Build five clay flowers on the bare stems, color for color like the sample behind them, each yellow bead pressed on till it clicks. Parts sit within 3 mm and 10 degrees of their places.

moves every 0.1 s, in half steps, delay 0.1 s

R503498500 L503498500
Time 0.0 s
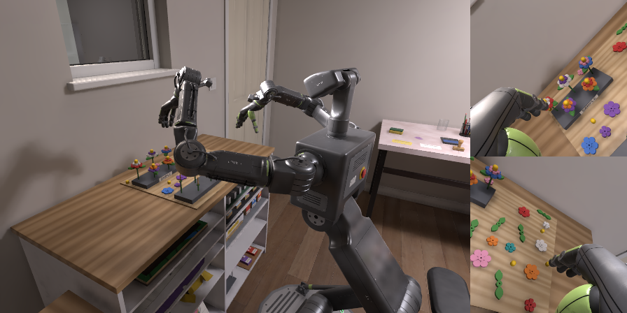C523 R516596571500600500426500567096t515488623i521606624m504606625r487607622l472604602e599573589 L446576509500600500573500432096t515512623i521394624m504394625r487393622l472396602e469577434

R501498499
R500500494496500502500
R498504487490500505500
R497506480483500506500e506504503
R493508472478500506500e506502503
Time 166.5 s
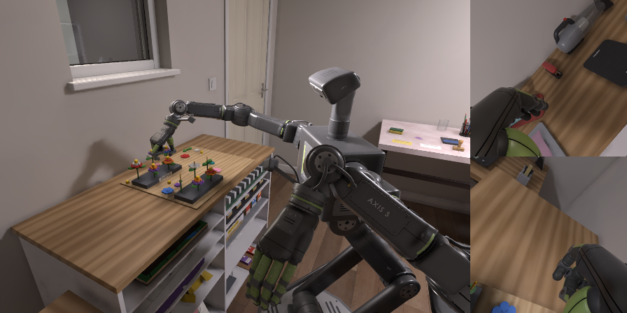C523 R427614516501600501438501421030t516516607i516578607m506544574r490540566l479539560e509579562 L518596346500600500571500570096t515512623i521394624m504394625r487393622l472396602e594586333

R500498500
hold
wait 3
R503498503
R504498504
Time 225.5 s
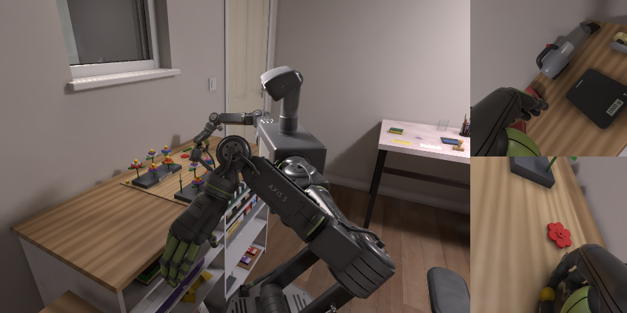C523 R453654630500600500411500454003t518534606i519559607m506544564r490540557l479540552e538597610 L478596357500600500571500571096t515512623i521394624m504394625r487393622l472396602e554587343

R506454456500488500500t501502499i500497499r500502499l500501500
R512448432500482500500t500501500m500501501r500502501l500500501e524512498
R517446412500478500500m500500503r500501502e528516496
R517448400500476500500l501499502e523512496
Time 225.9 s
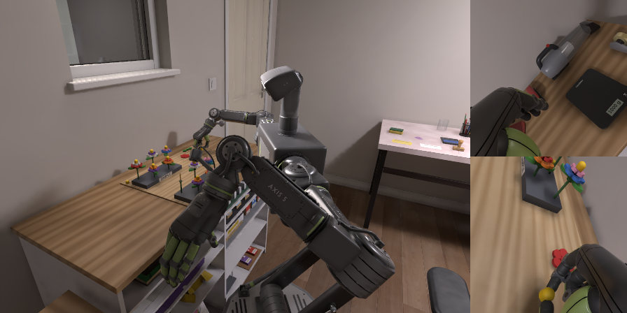C523 R455645619500600500417500445004t518533606i518559608m506545564r490542557l478541552e542598610 L478596357500600500571500571096t515512623i521394624m504394625r487393622l472396602e554587343

R517452398499476499500t500503499e516504498
R518456396499474499500t501503498i501496498l500501500e510504498
R519460395499474499500t501504498i501495498m500500499r500501498l500501499
R518462393497474500500m500500498l500501498
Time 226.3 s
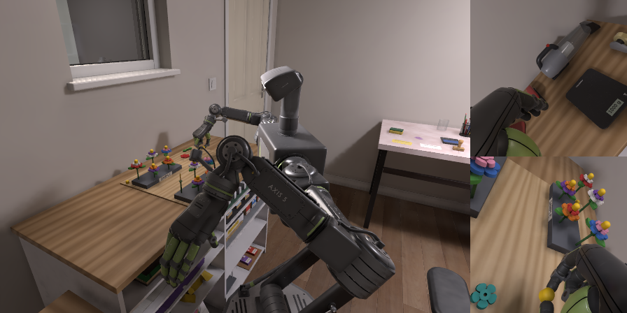C523 R459635597500600501428501431004t518533606i519559608m506544566r490542559l478541553e547600609 L478596357500600500571500571096t515512623i521394624m504394625r487393622l472396602e554587343

R518466393497472500500t500505498m500501497r500501498
R516466392497472500500
R516468392499472499500t501506498i501494497e472494504
R518472393499474499500r500500499
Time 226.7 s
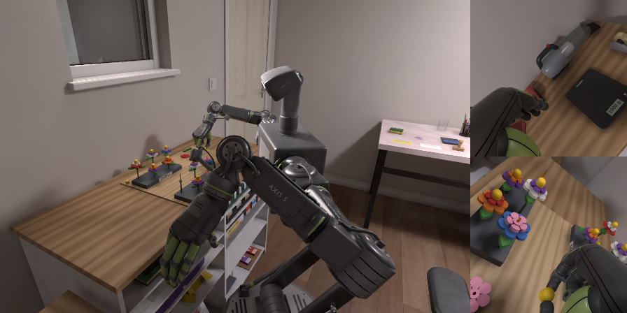C523 R463627574500600500443500418004t518533606i519559608m506545563r490543557l478542551e545599610 L478596357500600500571500571096t515512623i521394624m504394625r487393622l472396602e554587343

R518478399497474500500t501505498l500500499
R516486413497478500500t500504499i500495498
R513494430499482499500t500505498
R507504457500490500500t501504499
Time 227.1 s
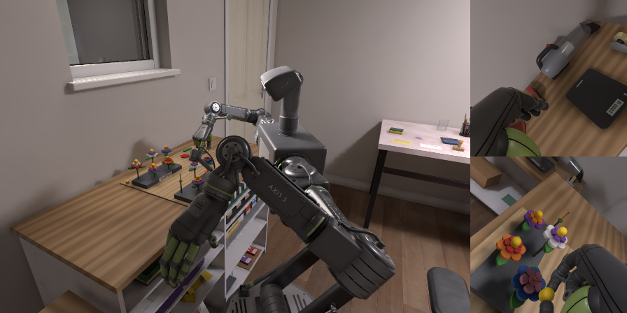C523 R467624554500600500459500409004t518533606i518559608m506545563r490543556l478542551e538596610 L478596357500600500571500571096t515512623i521394624m504394625r487393622l472396602e554587343

R504512479499496501500t501502499i501497498m500499501r500500501l501500501
R501510493497498500500m500499502r500499502l501499502
Rt500502499m500499503r500499503l501499503
hold
